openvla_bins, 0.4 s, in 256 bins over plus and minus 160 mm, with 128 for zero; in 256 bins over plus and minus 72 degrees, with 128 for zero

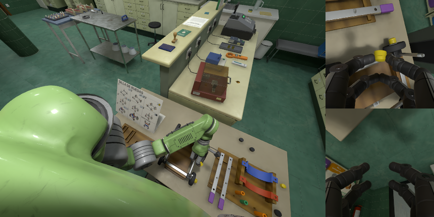R 699 586 390, 10 86 50, 92 -28 29, 32, tips 18 -25 146, 18 24 147, -18 24 147, -18 -24 147. L 195 290 606, -1 87 50, -72 34 -60, 15, tips 18 16 146, 18 -15 145, -18 -6 142, -18 5 142. Base. Head 30 55. Camera 791, 0 -57 -82

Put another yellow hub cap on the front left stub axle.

128 128 128 128 128 128 66 128 128 128 128 128 128 128 128 128 128 128 128 128 128 128 128 128 128 0 128 128 128 128 128 128 128 128 128 128 128 128 126 129 152 128 128
